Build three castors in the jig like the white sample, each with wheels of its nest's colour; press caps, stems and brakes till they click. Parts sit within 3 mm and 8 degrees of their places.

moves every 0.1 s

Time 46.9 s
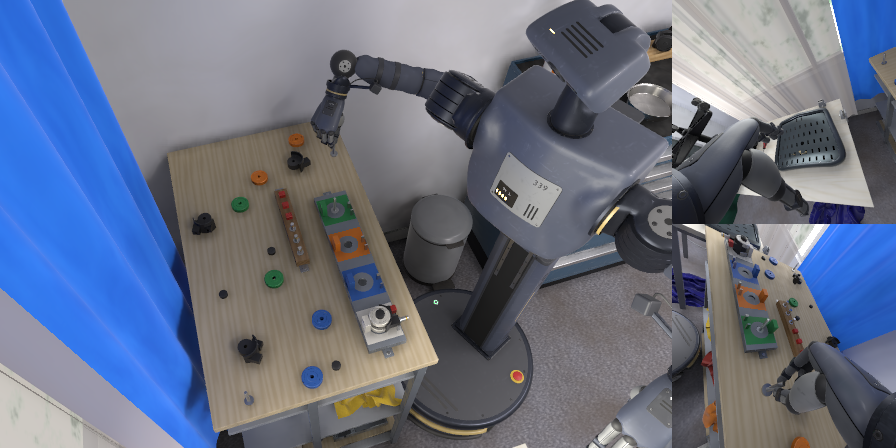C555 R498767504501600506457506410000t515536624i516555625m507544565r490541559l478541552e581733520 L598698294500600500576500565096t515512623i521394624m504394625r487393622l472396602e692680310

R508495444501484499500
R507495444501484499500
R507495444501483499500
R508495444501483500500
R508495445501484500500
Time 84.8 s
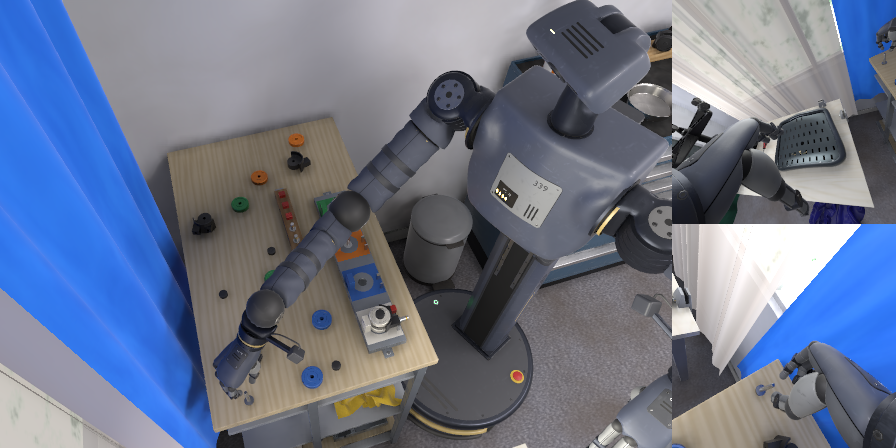C555 R449775336501600500431501428011t515528624i515565625m506543574r490540566l478539560e506735422 L598698294500600500576500565096t515512623i521394624m504394625r487393622l472396602e692680310

hold
hold
hold
hold
hold
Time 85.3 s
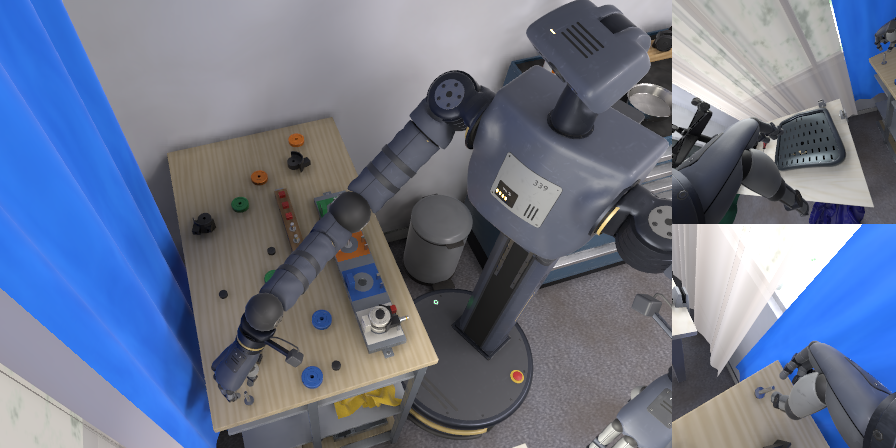C555 R448776336500600500431500428011t515528624i515565625m506543574r490540566l478539560e506735421 L598698294500600500576500565096t515512623i521394624m504394625r487393622l472396602e692680310

R500507501
R500513502
R500516502
R500514501
R500513500
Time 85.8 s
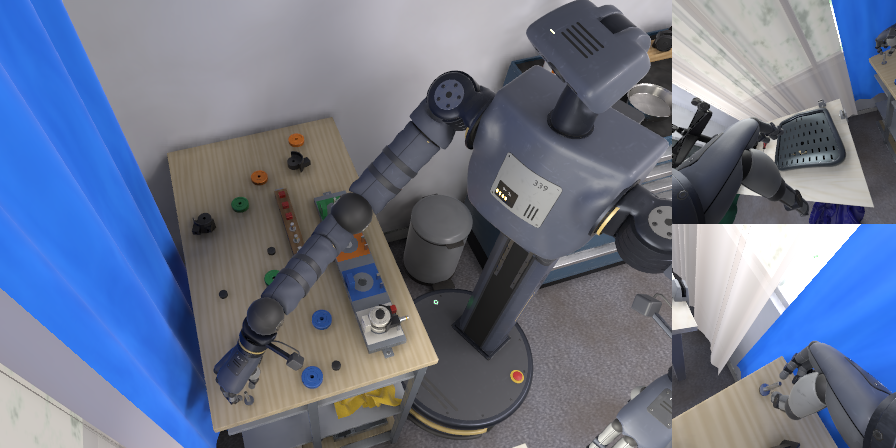C555 R448782337500600500431500428011t515528624i515565625m506543574r490540566l478539560e507736422 L598698294500600500576500565096t515512623i521394624m504394625r487393622l472396602e692680310

R500511500
hold
R500502501
hold
hold
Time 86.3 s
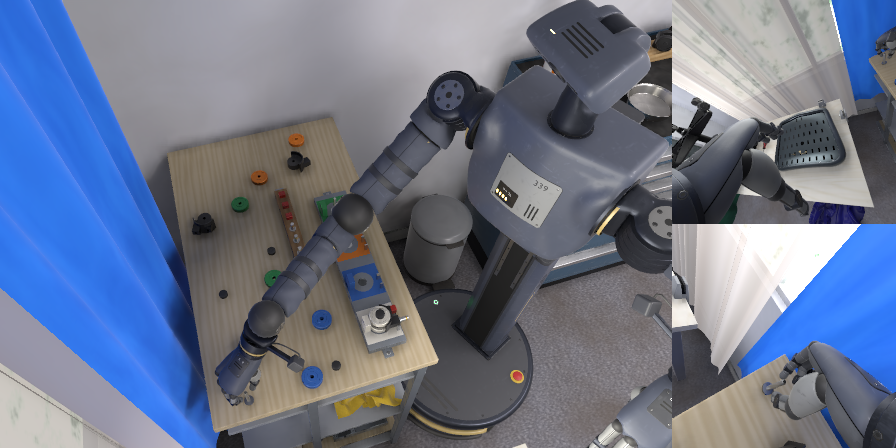C555 R448785337500600500431500428011t515528624i515565625m506543574r490540566l478539560e508736421 L598698294500600500576500565096t515512623i521394624m504394625r487393622l472396602e692680310

Rt500504500i500496500
Rt500505500i500495500
Ri500495500
Rt500504500i501495500
Rt500504500i501495500
Ri501495500
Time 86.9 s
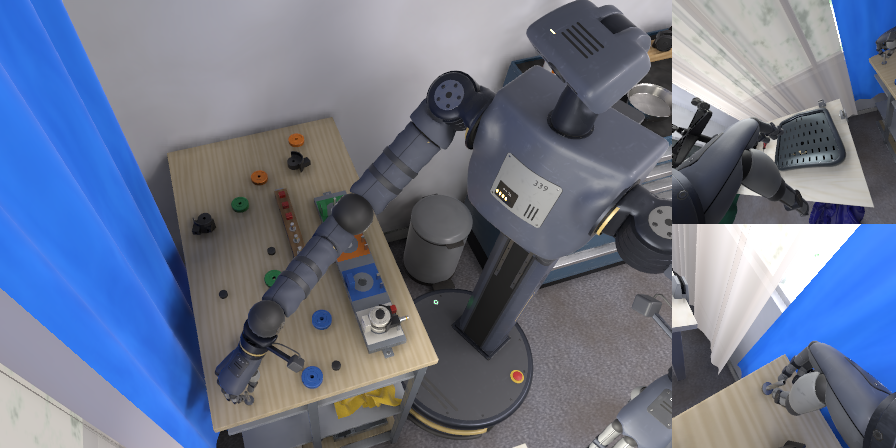C555 R448785337500600500431500428002t515534624i516559626m506543574r490540566l478539560e508736422 L598698294500600500576500565096t515512623i521394624m504394625r487393622l472396602e692680310

Rt499504500i500494500
Rt499504500
Rt500502499i500497498
R500500500t501504498i501494497m500500497r500500498l501500498
R501498500499499500500r500500497l501500497
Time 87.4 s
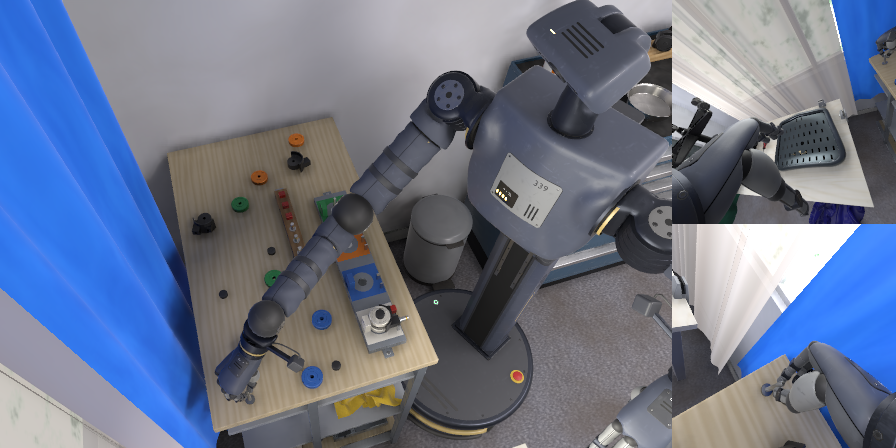C555 R448785337500600500431500428000t515536624i516555625m506543574r490540566l479539559e508736422 L598698294500600500576500565096t515512623i521394624m504394625r487393622l472396602e692680310

R504489503500498500500t501507498i501493498m500500497
R508481509500496500500i501494499m500500497r500500497l500500497
R516480517501493500500m500500497r500500497
R524483526501489499500i501493498m500500497l500501498
R529487531502485498500t500507498i501492497m500500497r500501498l500501498
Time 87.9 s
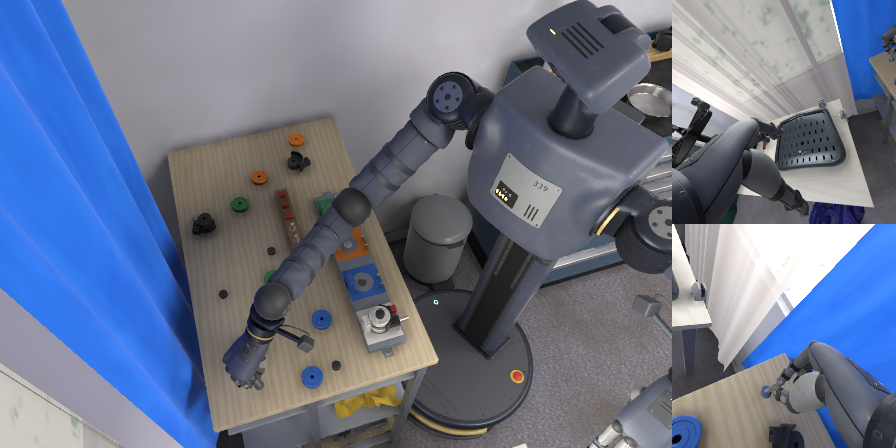C555 R455777343500600501439500421000t515537624i516555626m506544569r490540561l479539555e508741431 L598698294500600500576500565096t515512623i521394624m504394625r487393622l472396602e692680310

R532489534502482498500t501508498i502491497m500500497r500501498
R535490537502482499500i501492497r500501498l500501498
R537491540502483499500m500501498r500501498
R539491541502483498500
R539491541502483498500
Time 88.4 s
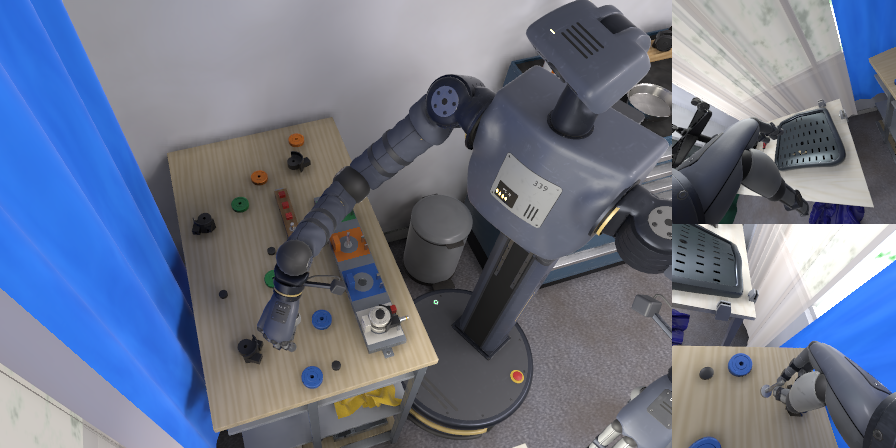C555 R473772363500600504466504406000t515537624i516554626m506545565r490542558l478541553e509747454 L598698294500600500576500565096t515512623i521394624m504394625r487393622l472396602e692680310

R539491540502484498500
R539491540502484499500
R538491541503483499500
R538491541503483499500
R539491540502483499500
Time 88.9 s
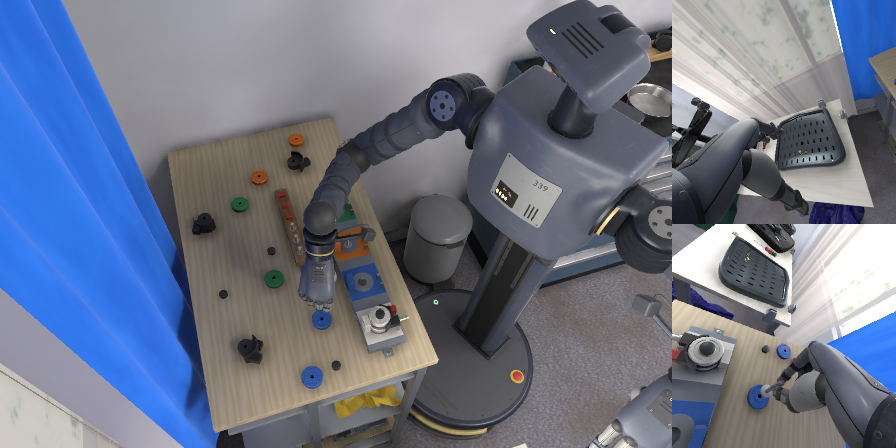C555 R492767383499600508493507401000t515537624i516554626m506545565r490542558l478541553e511746476 L598698294500600500576500565096t515512623i521394624m504394625r487393622l472396602e692680310

R538492539502483499500
R533496535503482499500
R529502530503482500500
R526514527502487499500
R523525524501493499500
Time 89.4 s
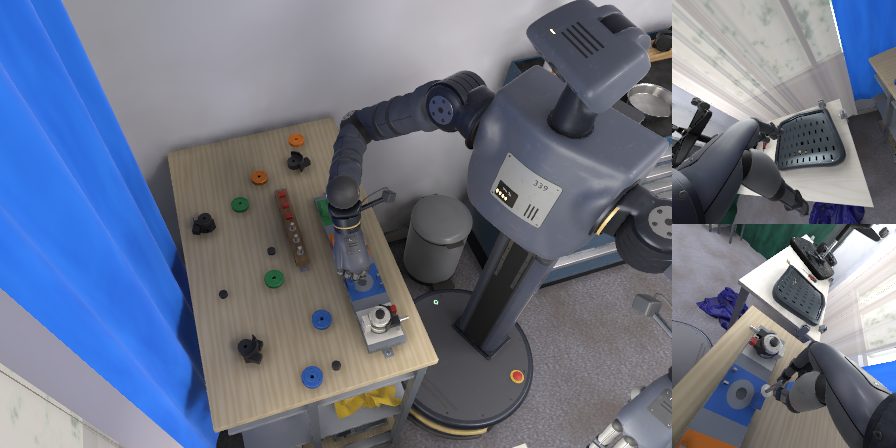C555 R512767403496599511526512404000t515537624i516554626m506545565r490542558l478541553e515739494 L598698294500600500576500565096t515512623i521394624m504394625r487393622l472396602e692680310

R515527516
R507521508
R501513502
hold
R500501499
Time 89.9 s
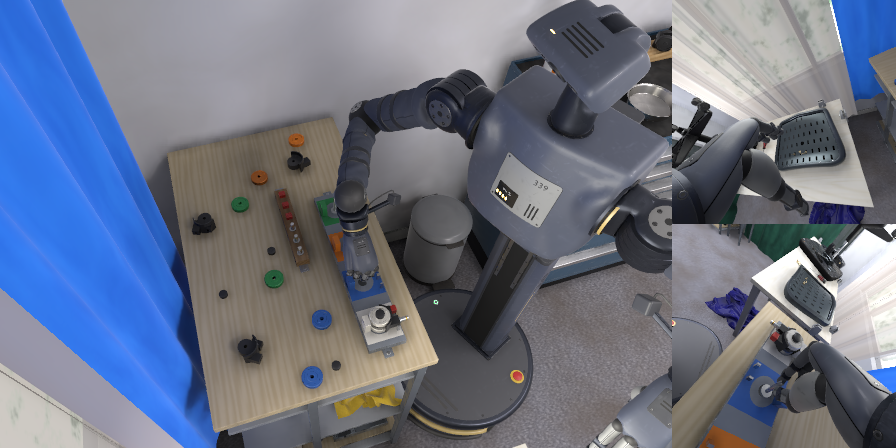C555 R516776407496599511528512405000t515537624i516554626m506545565r490542558l478541553e520739501 L598698294500600500576500565096t515512623i521394624m504394625r487393622l472396602e692680310

hold
hold
hold
hold
hold
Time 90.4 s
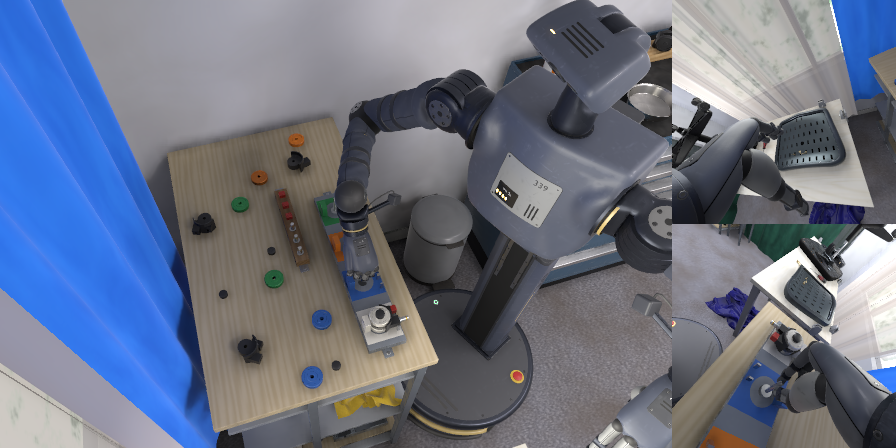C555 R516776407496599511528512405000t515537624i516554626m506545565r490542558l478541553e520739501 L598698294500600500576500565096t515512623i521394624m504394625r487393622l472396602e692680310

R498504499502500499500
R497508499503500498500
R498508499
R499506499
R500505499
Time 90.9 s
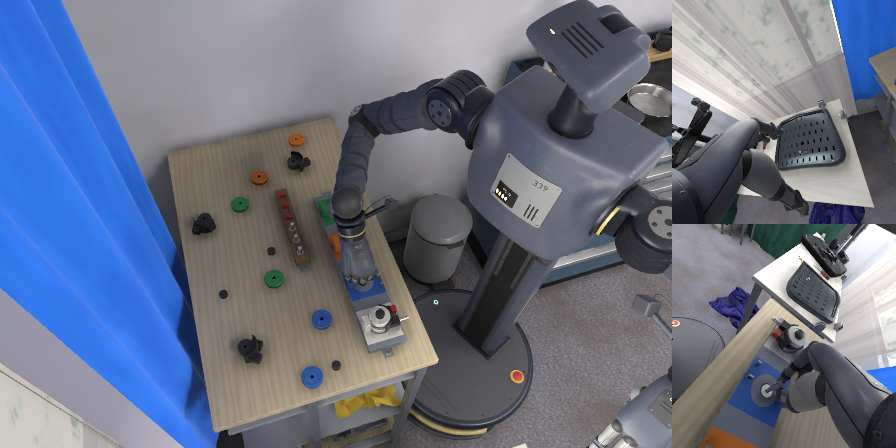C555 R515780407498599514528514405000t515537624i516554626m506545565r490542558l478541553e520740499 L598698294500600500576500565096t515512623i521394624m504394625r487393622l472396602e692680310

R501504498
R501502499498500499500
R500501501496500499500
R499501504493500498500
R499501506490500497500
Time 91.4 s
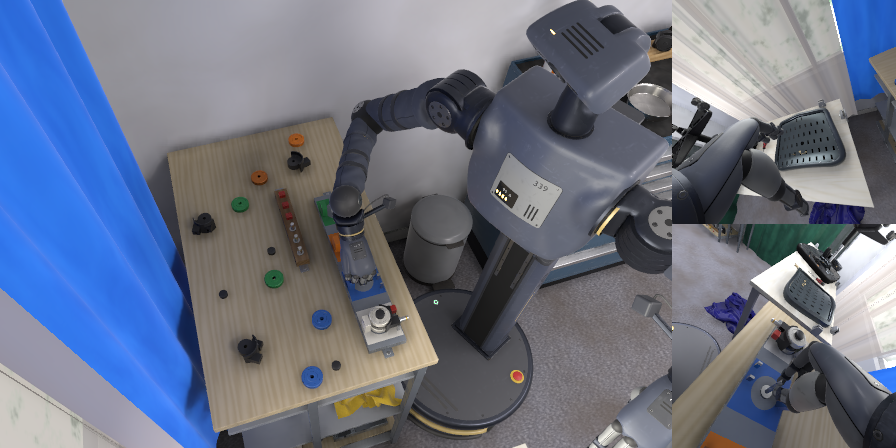C555 R515781407501600506528506404000t515537624i516554626m506545565r490542558l478541553e522739502 L598698294500600500576500565096t515512623i521394624m504394625r487393622l472396602e692680310

R498501507491500497500
R498501505493500498500
R499501502496500499500
hold
R500500500
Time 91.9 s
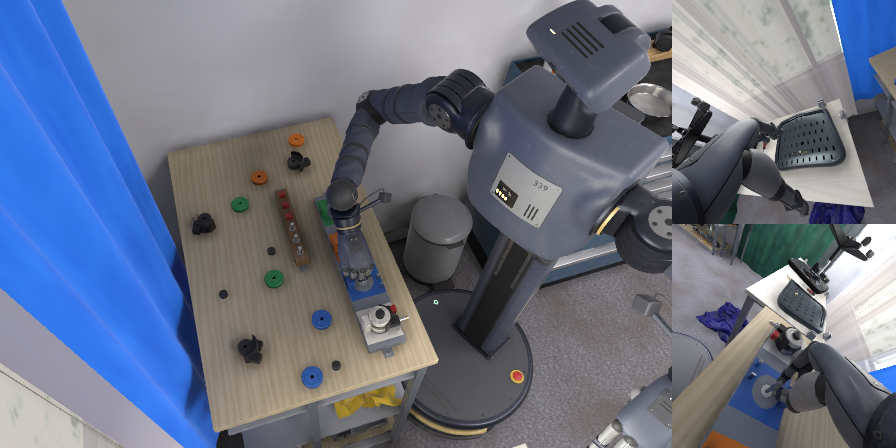C555 R515781408503600497528497404000t515537624i516554626m506545565r490542558l478541553e525736508 L598698294500600500576500565096t515512623i521394624m504394625r487393622l472396602e692680310

hold
Rt501506498i501494498r500501499
Rt500502500i500498500r500500499
Rt500499500i500501500r500499500
Rt500498500i500502500r500499501
Rt500497499i500503499
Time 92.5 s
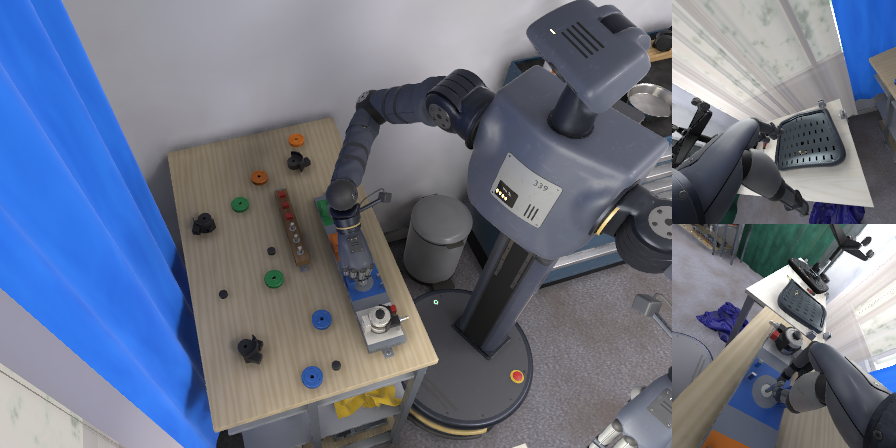C555 R515781408503600498528497404000t515536625i516555626m506545565r490541558l478541553e525736508 L598698294500600500576500565096t515512623i521394624m504394625r487393622l472396602e692680310

Rt500496500i499504500
Rt500489500i499513500m500499503r500500502l501499502
Rt500481500i499520500m500499505l501498503
Rt500476500i499525500m500501504l501497503
Rt500481500i500520500m500501504r500500502l500498503
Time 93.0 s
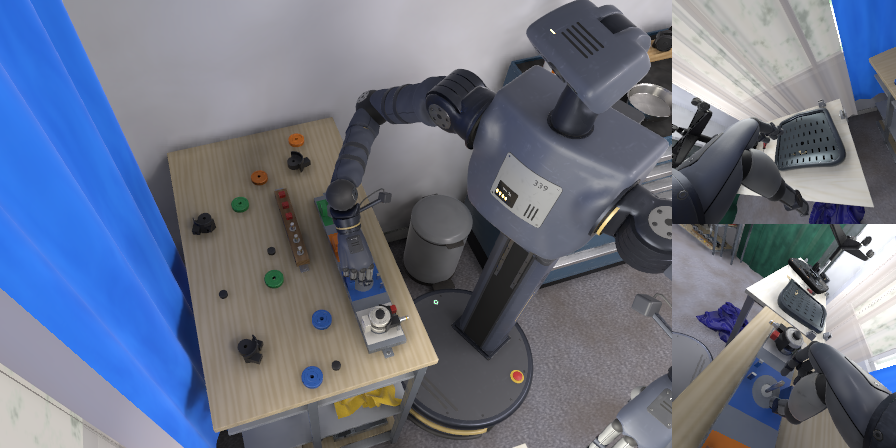C555 R515781408503600498528497404022t515521624i515572626m506544569r490541560l479539555e525736508 L598698294500600500576500565096t515512623i521394624m504394625r487393622l472396602e692680310

Rm500500505l500500502
Rt500496500r500500502l500500502
Rr500500502
Rl500500502
R500498500r500500502
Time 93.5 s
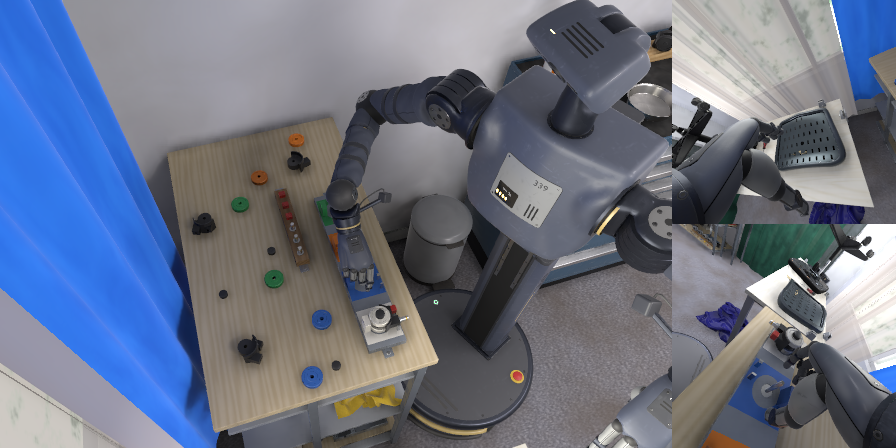C555 R515781408503600498528497404045t515506624i515587626m506544574r490541564l479538559e525736508 L598698294500600500576500565096t515512623i521394624m504394625r487393622l472396602e692680310

R498490498500501500500r500500502
R495482495500502500500l500501501
R483485484501504500500r500499501
R471494473501506501500r500499501e487517469
R465503466501507501500e487521461
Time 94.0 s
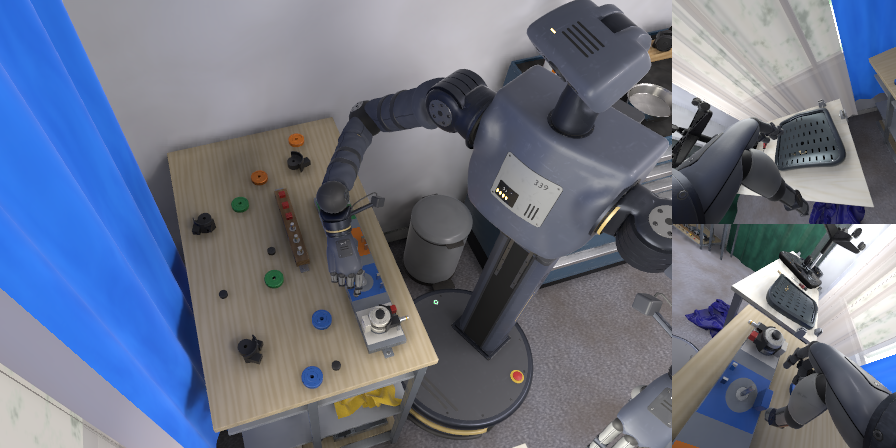C555 R506776400502600498522498402045t515506624i515587626m506544574r490540566l478539560e520739500 L599698294500600500576500565096t515512623i521394624m504394625r487393622l472396602e692680310

R464507465501507501500e487518460
R465509467501507502500
R469510471501507502500
R477511478
R486511487500502501500
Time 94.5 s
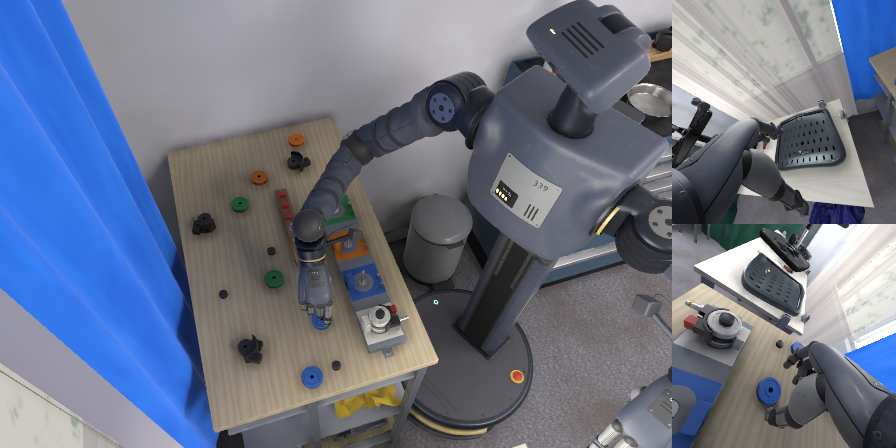C555 R490781385501600500512500401045t515506625i515587626m506544574r490540566l478539560e514746481 L598698294500600500576500565096t515512623i521394624m504394625r487393622l472396602e692680310

R494507494
hold
R500500501
R500500501
R500501500
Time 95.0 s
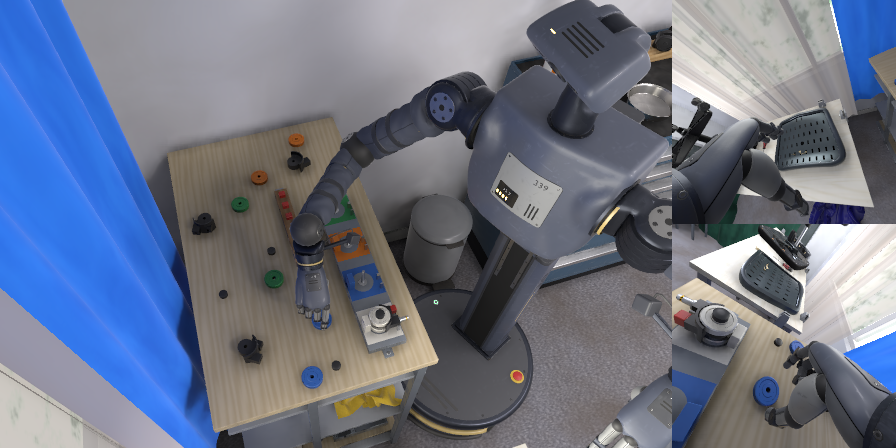C555 R489783384500600500511500401045t515506624i515587626m506544574r490540566l478539560e514746480 L599698294500600500576500565096t515512623i521394624m504394625r487393622l472396602e692680310

R499509501
R498517501
R499519501
R500517501
R500516500
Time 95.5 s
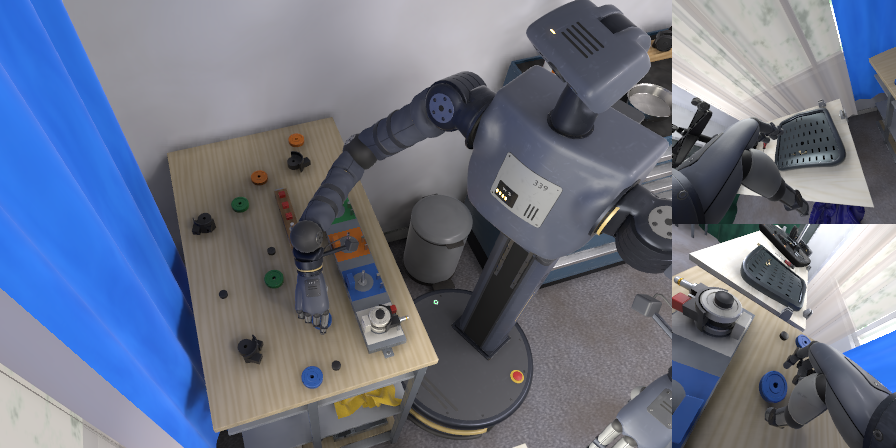C555 R488790385500600500511500401045t515506625i515587626m506544574r490540566l478539560e516748480 L598698294500600500576500565096t515512623i521394624m504394625r487393622l472396602e692680310

R500514500
R501508500
hold
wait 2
Rt500504500i500497500
hold
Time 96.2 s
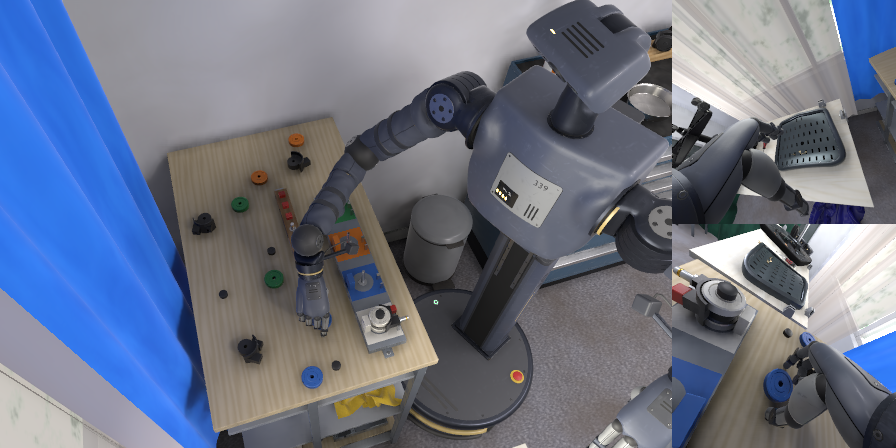C555 R489794385500600500511500401042t515508625i515586626m506544574r490540566l478539560e517749480 L598698294500600500576500565096t515512623i521394624m504394625r487393622l472396602e692680310

Rt500504500i500497500
Rt500503500i500497500
Rt500503500i500496500
Rt500503500
Rt500503500i500496500
Rt500503500i500495500
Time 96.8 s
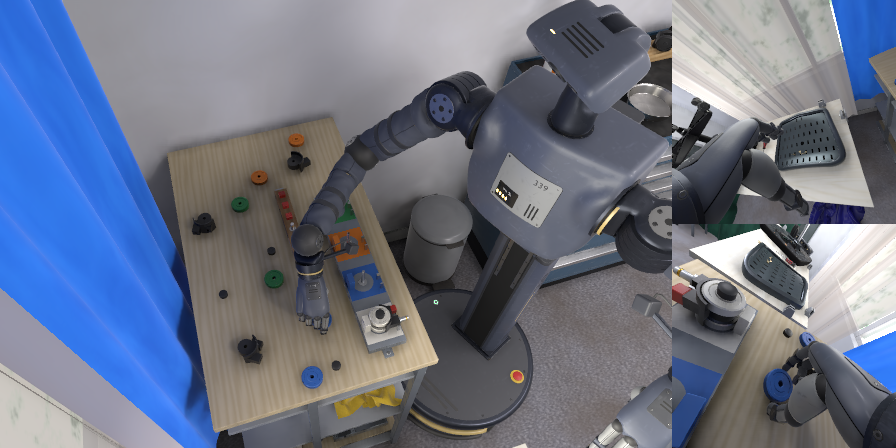C555 R489794385500600500511500401035t515513624i515581626m506544574r490540566l478539560e517749480 L598698294500600500576500565096t515512623i521394624m504394625r487393622l472396602e692680310

Rt500504500
Rt500504500i499495500
Rt501500500i500499500
Rt501504499i501495499l501500499
Rt500508499i501490498m500500497r500500497l501500497
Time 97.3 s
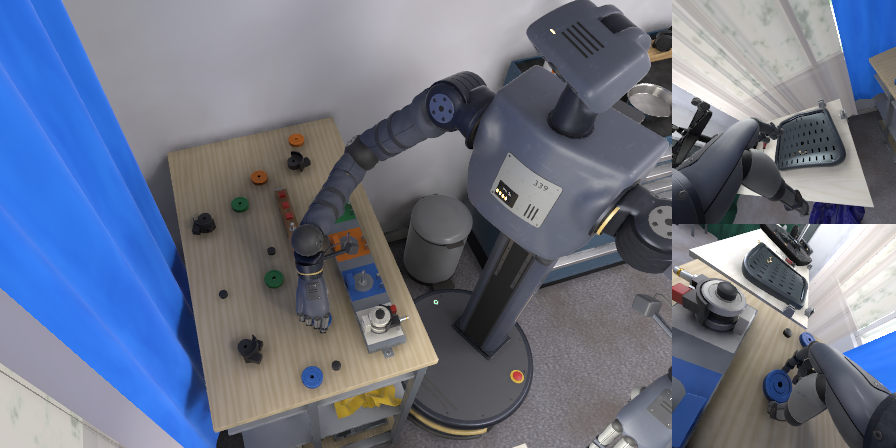C555 R489794385500600500511500401031t515515624i515577626m506544574r490540566l479539560e517749480 L598698294500600500576500565096t515512623i521394624m504394625r487393622l472396602e692680310

Rt500512499i501488498
R501494501m500500497r500500497l501500497
R503483503500499500500t501513498i501488498m500500497r500500497l501500497
R510474510500497500500m500500497
R521470520500495499500m500500497r500500497l500500498
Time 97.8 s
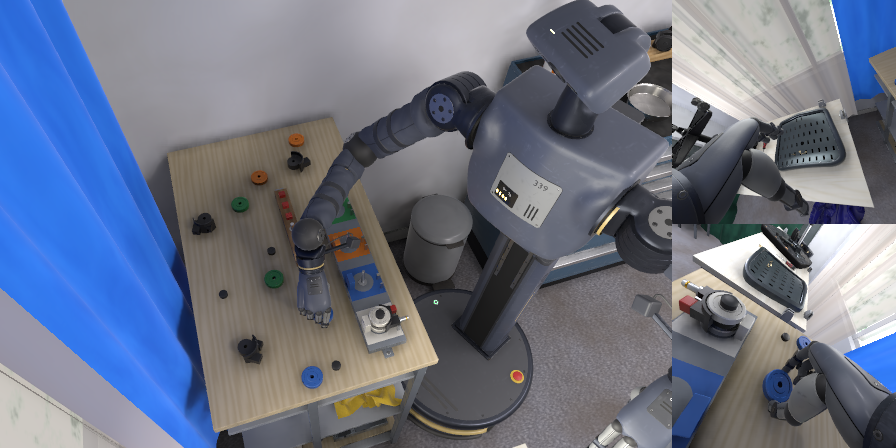C555 R490789385500600500512500401029t515516624i515575625m506544570r491540562l480539555e515747482 L598698294500600500576500565096t515512623i521394624m504394625r487393622l472396602e692680310

R531471529500494499500m500500497r499500497l500500498e505487533
R535473534500493500500e508485537
R536476534500493500500m500500497r500501498l500501498
R535478533500493499500
R530484528500494499500m500500497r500501499
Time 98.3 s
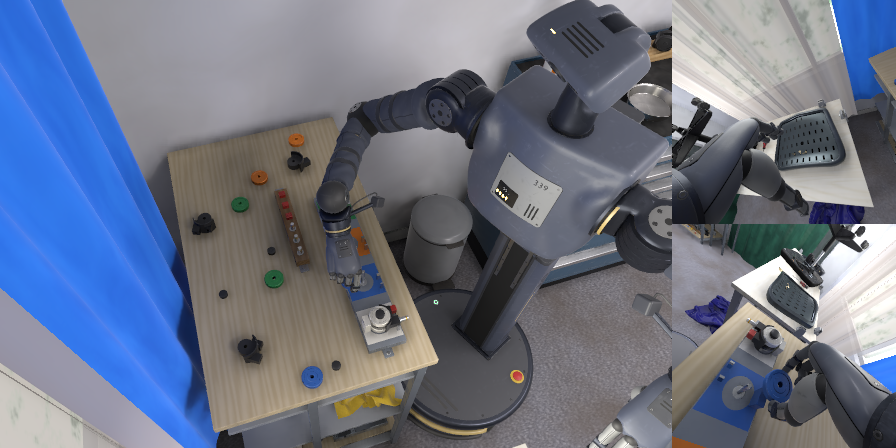C555 R507775401500600500524500403028t515516624i515575625m506544565r490540558l479540553e519737501 L599698294500600500576500565096t515512623i521394624m504394625r487393622l472396602e692680310

R521493520
R512499512t500512498m500501498r499501499l500501499
R505500505
R501500501
Rr500501499l500501499
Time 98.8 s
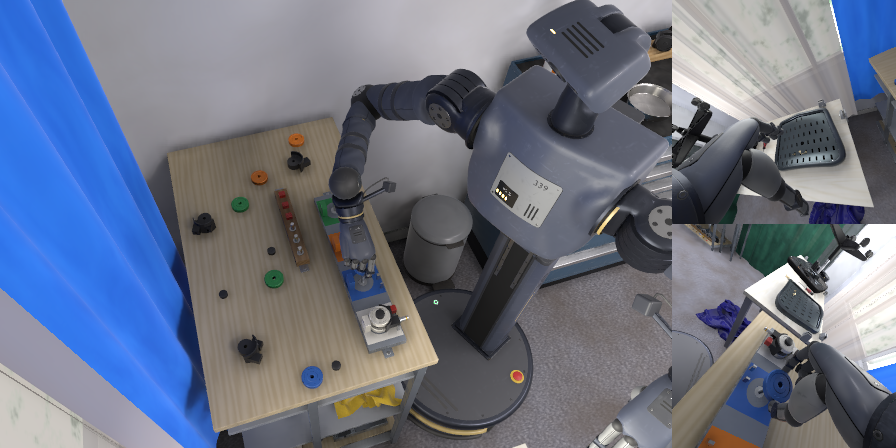C555 R515772409500600500528500404029t514516624i515575625m506545562r490541557l478541551e521732508 L598698294500600500576500565096t515512623i521394624m504394625r487393622l472396602e692680310

hold
hold
R501505499501499500500
R501511498502499500500
R501512498
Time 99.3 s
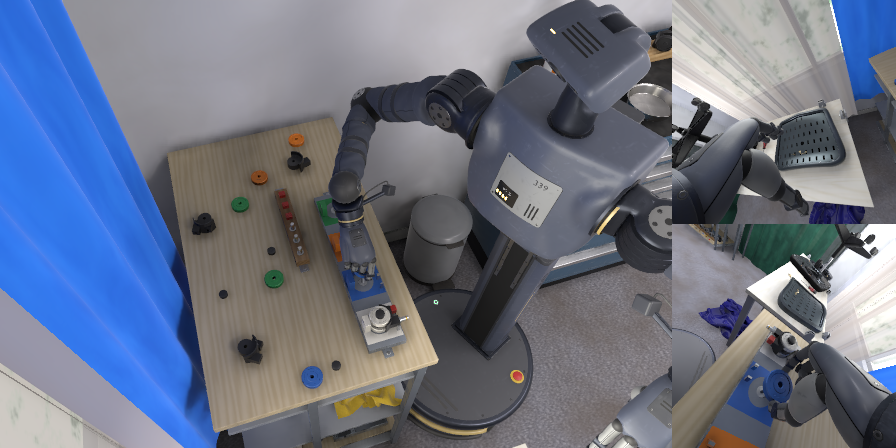C555 R515775409500600502528501404029t514516624i515575625m506545562r490542556l478542551e521734507 L598698294500600500576500565096t515512623i521394624m504394625r487393622l472396602e692680310

R500510499
R500513500
R500517501
R501522500
R500524500
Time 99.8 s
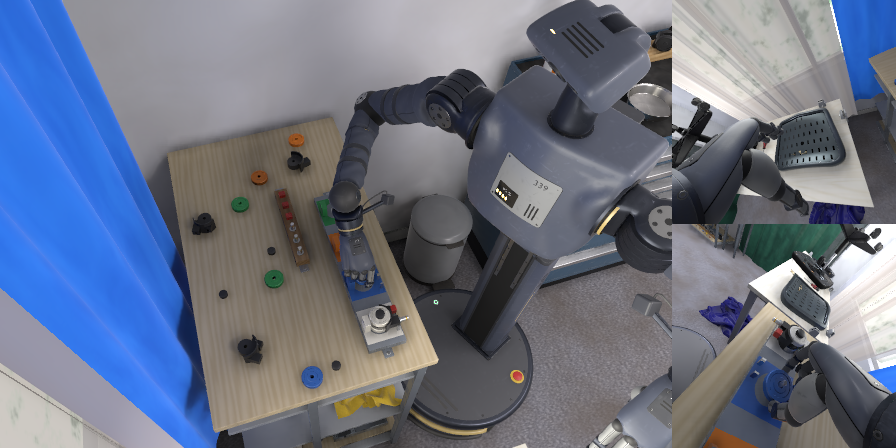C555 R515782409501600502528501404029t514516624i515575625m506545562r490542556l478542551e524736507 L598698294500600500576500565096t515512623i521394624m504394625r487393622l472396602e692680310

R500520500
R500514500
R501507500
hold
R500500500
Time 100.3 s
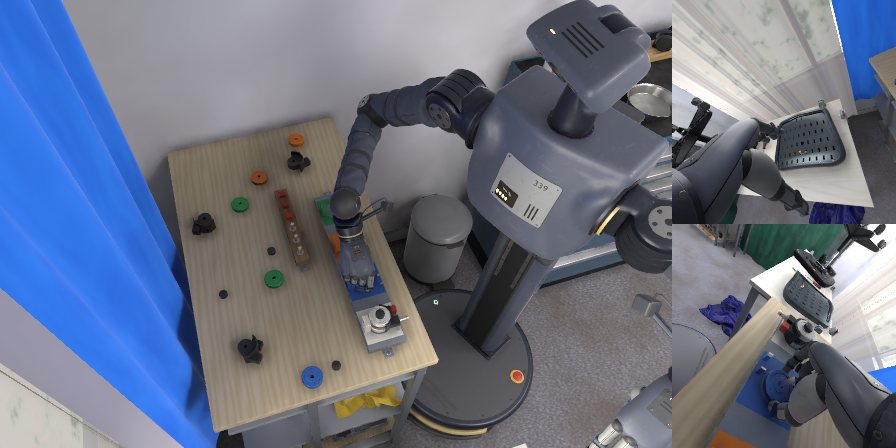C555 R515789408500600502528501404029t514516624i515575625m506545562r490542556l478542551e526738506 L598698294500600500576500565096t515512623i521394624m504394625r487393622l472396602e692680310

hold
Rt500509499i501491499r500501500
Rt500503500i500497500
Rt500499500i500501500r500499500
Rt500498500i500502500r500499500
Rt500497500i500503500
Rt500496500i500504500
Rt500492500i500509500m500499505r500499502l500498504
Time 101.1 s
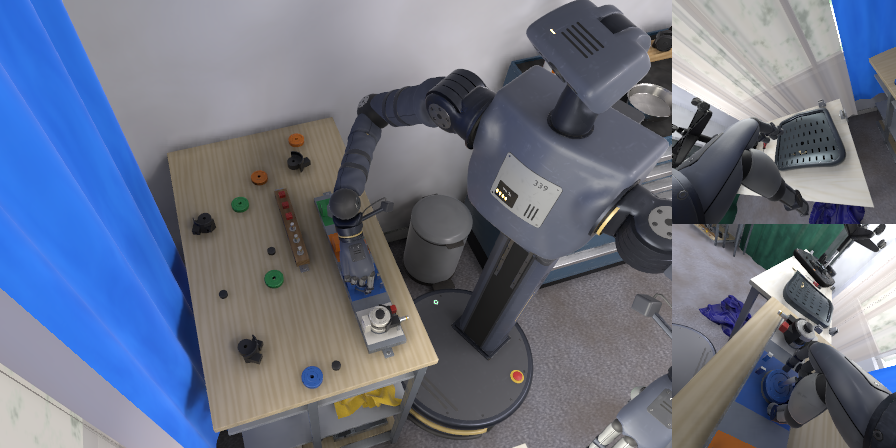C555 R515789408500600502528501404035t514513624i515579625m506545562r490541556l478542551e526738506 L598698294500600500576500565096t515512623i521394624m504394625r487393622l472396602e692680310

Rt501493500m500498507r500499506l500499503
Rt501496500m500498508r500499505l501498506
Rm500500506l501499503
R500498500m500500505r500500502l500500502e503502500
R498489501500501500500r500500502l500500502
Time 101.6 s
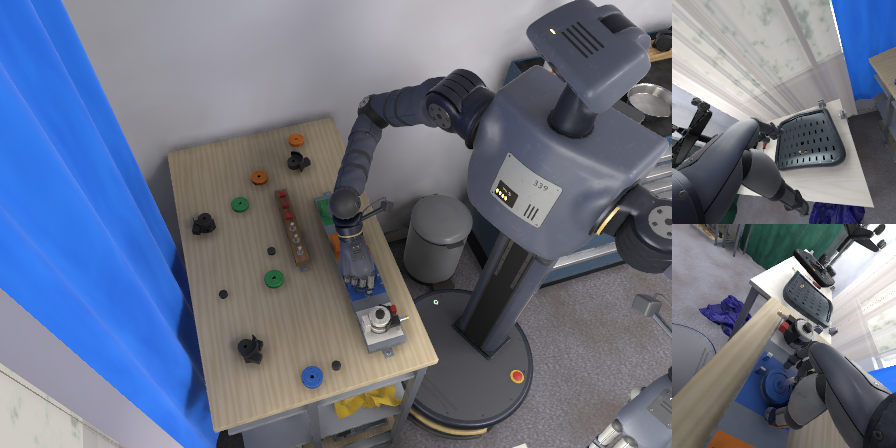C555 R515788408501600502528501404044t515506624i515587625m506543573r490540562l478540556e526738506 L598698294500600500576500565096t515512623i521394624m504394625r487393622l472396602e692680310

R494480501500503500500m500500502r500500502
R479477502500505500500r500500502
R464480503500508500500r500500502l500500502
R453487504499509500500r500500502
R449494504499510500500
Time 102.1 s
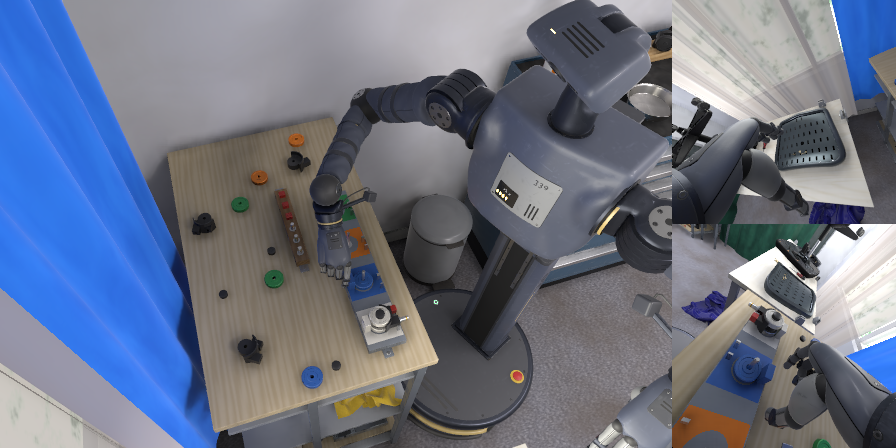C555 R499779410501600501516501401044t515506624i515587625m506543574r490540565l478540559e521734507 L598698294500600500576500565096t515512623i521394624m504394625r487393622l472396602e692680310

R447499504500509500500
R448501505500509500500
R448502505500509500500
R449503505500509501500
R451504504500508501500
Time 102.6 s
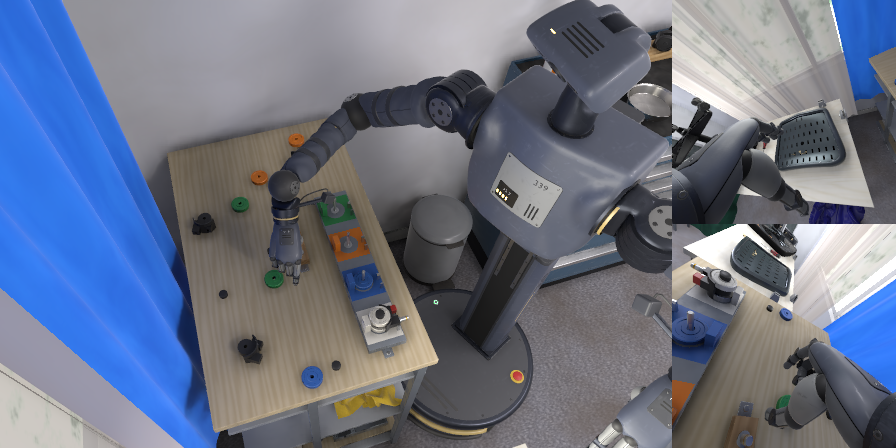C555 R471780413501600500499500400044t515506624i515587625m506543574r490540566l478540559e514733501 L598698294500600500576500565096t515512623i521394624m504394625r487393622l472396602e692680310

R455505504499508501500
R467507503
R479508502500502501500
R491506501
hold
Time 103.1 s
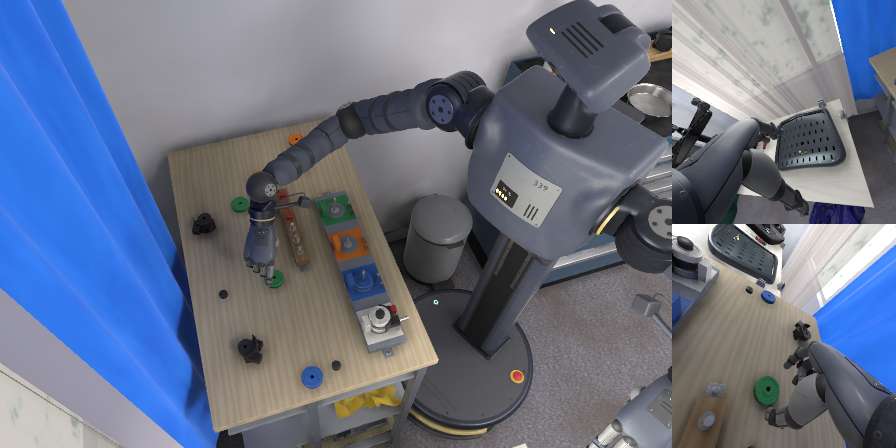C555 R458783414501600500493500400044t515506624i515587625m506543574r490540566l478540559e511735495 L598698294500600500576500565096t515512623i521394624m504394625r487393622l472396602e692680310

R500500500
hold
R500501500
R500508501
R499516501
R499519500
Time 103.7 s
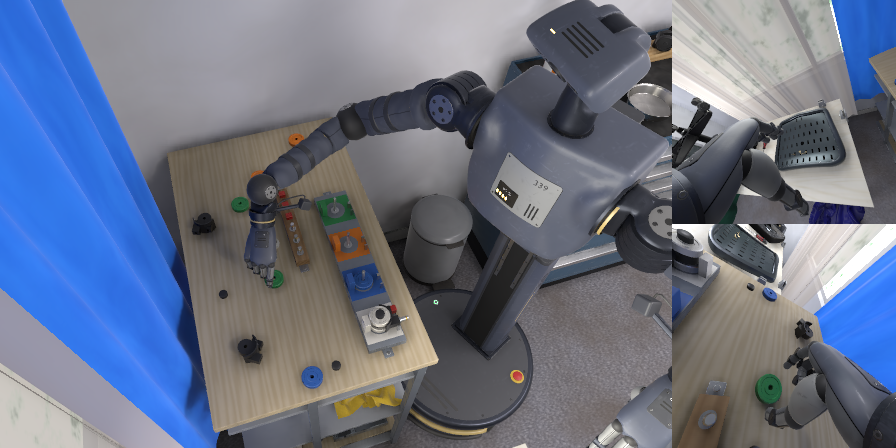C555 R458786414500600500493500400044t515506624i515587625m506543574r490540566l478540559e511736494 L598698294500600500576500565096t515512623i521394624m504394625r487393622l472396602e692680310

R500518500
R500516500
R501514500501499500500
R501508500
R500502500500500500500
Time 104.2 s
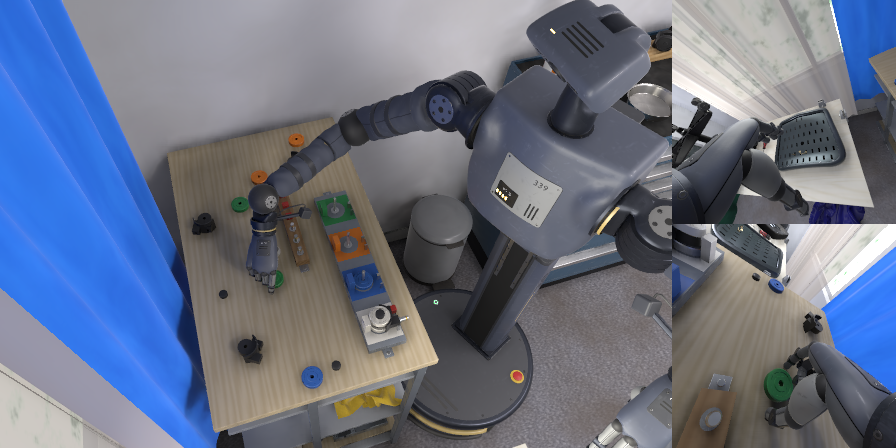C555 R458794414500600501494501400044t515506624i515587625m506543574r490540566l478540559e512739492 L598698294500600500576500565096t515512623i521394624m504394625r487393622l472396602e692680310

hold
hold
Rt500504500i500496500
Rt500505500i500495500
Rt500505500i500495500
Rt500504500i500495500
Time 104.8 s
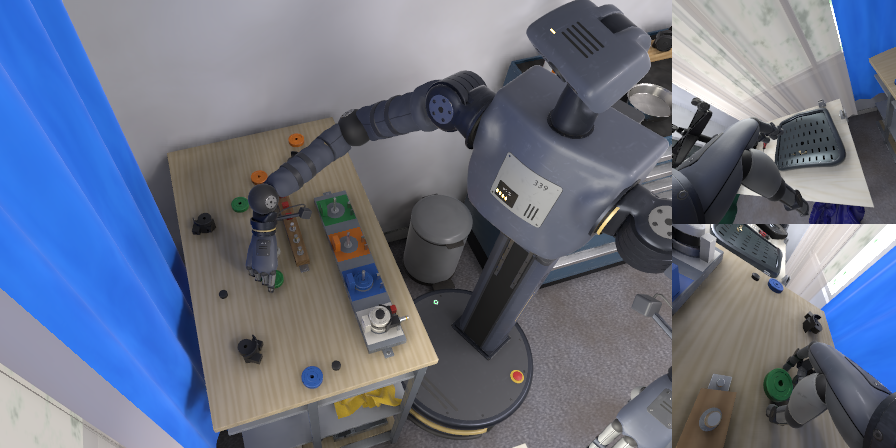C555 R458794414500600500494500400036t515511624i515582625m506543574r490540566l478540559e512739492 L598698294500600500576500565096t515512623i521394624m504394625r487393622l472396602e692680310

Rt500504500i500495500
Ri500495500
Rt500504500i500495500
Rt500504500i500495500
Rt500501500i500499500
Rt500505499i501495499m500500499r500500499l501500499
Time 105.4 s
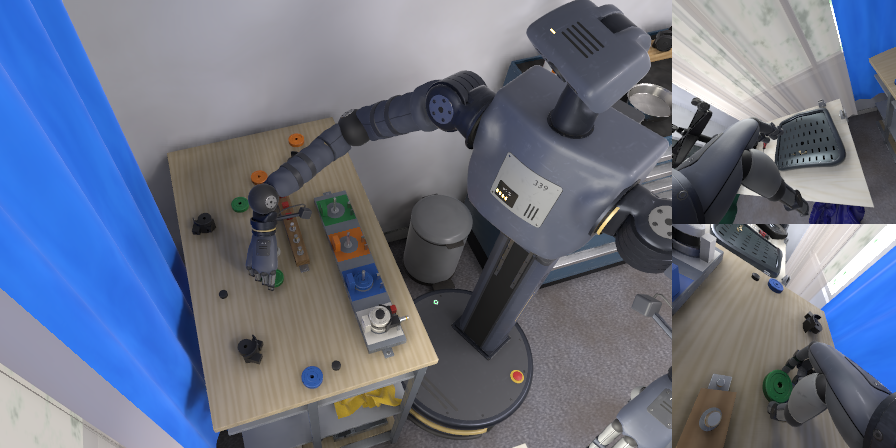C555 R458794414500600500494500400030t515515624i514576626m506543574r490540566l478540559e512739492 L598698294500600500576500565096t515512623i521394624m504394625r487393622l472396602e692680310

Rt501509499i502490498m500500497r500500497l501500498
Rt501511499i502488498l501500497
R500498500t501511499i501490499m500500497r500500497
R501489501500499500500t501512499i501489499m500500497r500500497l500500498
R503479505500498500500m500500497r500500497l500500498
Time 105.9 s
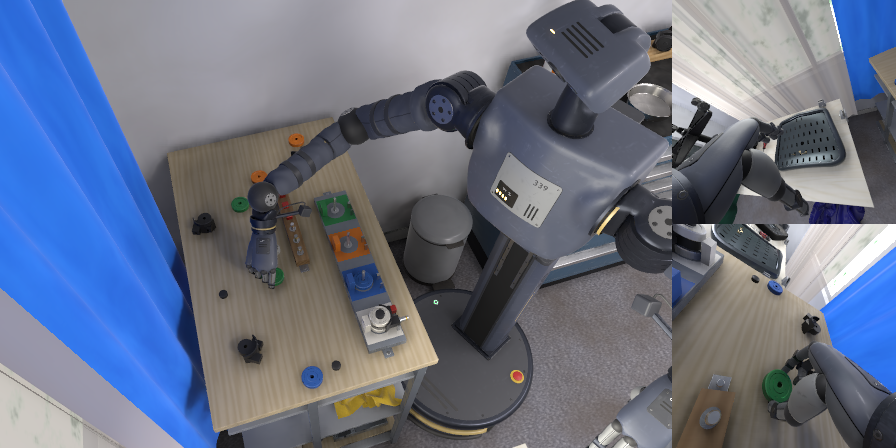C555 R458791414500600500495500400028t515516624i515575626m507543570r490540561l479540556e512738493 L598698294500600500576500565096t515512623i521394624m504394625r487393622l472396602e692680310

R511474515500496500500i501488498m500500497r500500497l500500498
R520473526500494500500e509483532
R527476534500493500500m500500497r500501497l500501498e515479538
R530482539500492500500e518476539
R530486540500492499500m500500497l500501498e522476537
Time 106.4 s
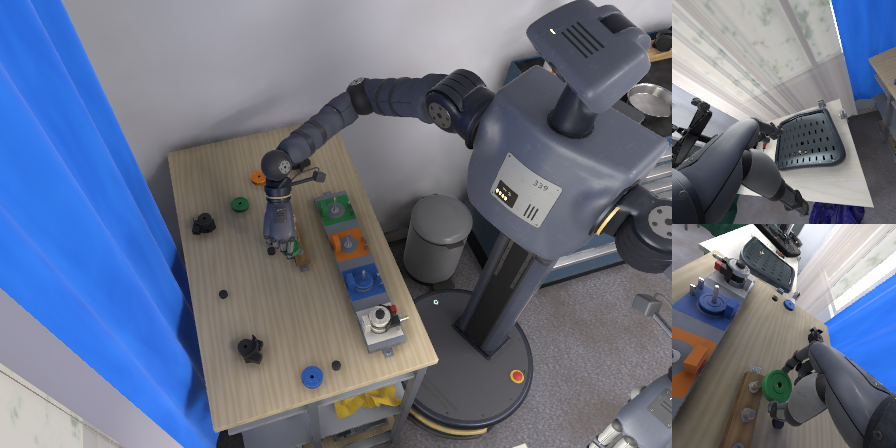C555 R468779428499600500505500400028t515516624i515575625m507543566r490541558l479541553e518728510 L598698294500600500576500565096t515512623i521394624m504394625r487393622l472396602e692680310

R531489540500492499500e527480533
R531490541500493499500m500501498r499501499l500501498e533487529
R531490541500493499500
R531490541500492500500
R531490541501492500500i501489498m500501499r500502499
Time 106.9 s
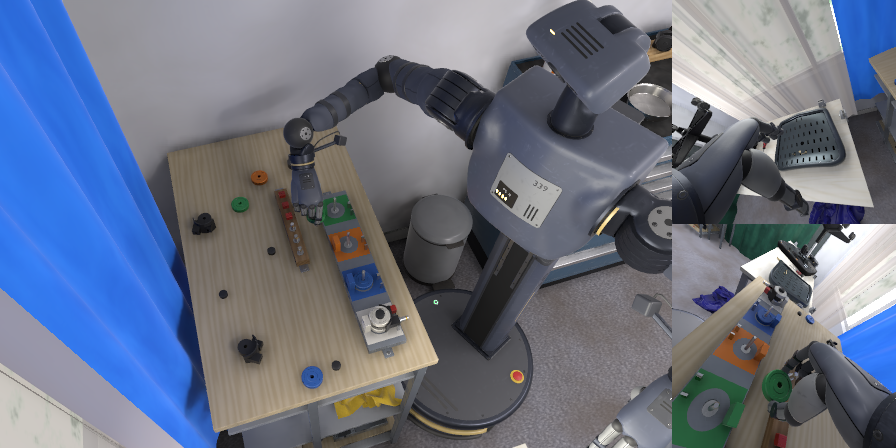C555 R486773451499600499520500402029t515516624i515575625m507544563r490542556l478542551e536722524 L598698294500600500576500565096t515512623i521394624m504394625r487393622l472396602e692680310

R530492540501493499500
R527495537501493499500
R520500528e530505503
R513503518e523512497
R506504509e513510496
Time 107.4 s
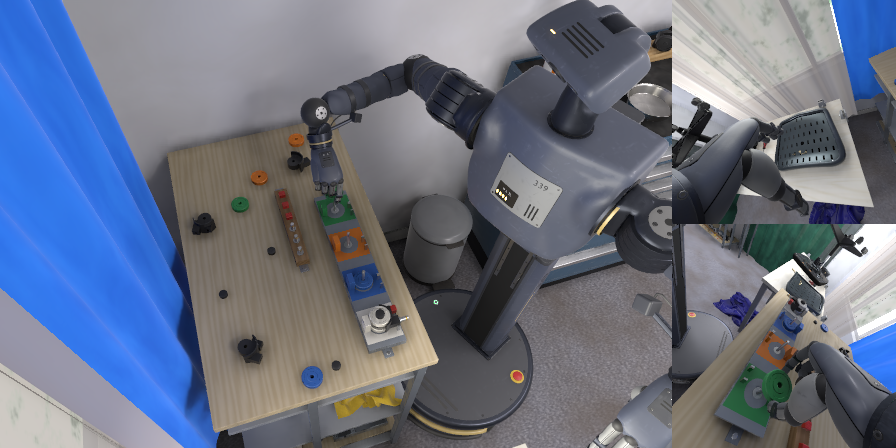C555 R498772466500600500527500404029t515516624i515575625m506545563r490543556l478542551e554724528 L599698294500600500576500565096t515512623i521394624m504394625r487393622l472396602e692680310

hold
hold
R500500500
hold
R501500500500499500500
hold
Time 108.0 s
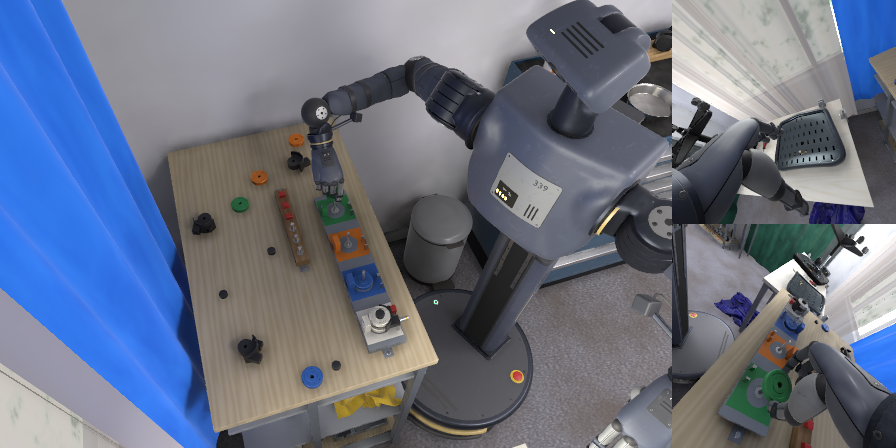C555 R498772466500600501528500404029t515516624i515575625m506545563r490543556l478542551e555725527 L598698294500600500576500565096t515512623i521394624m504394625r487393622l472396602e692680310

hold
R499505499
R499510498501500499500
R500511498
R500510499
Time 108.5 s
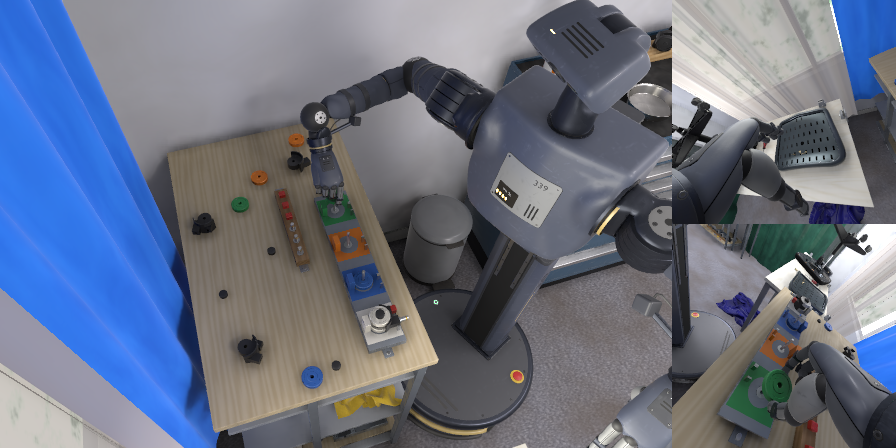C555 R498775466501600501528501404029t515516624i515575625m506545563r490543556l478542551e554725527 L598698294500600500576500565096t515512623i521394624m504394625r487393622l472396602e692680310

R500513500
R500517500
R500522500
R501524500
R501520500
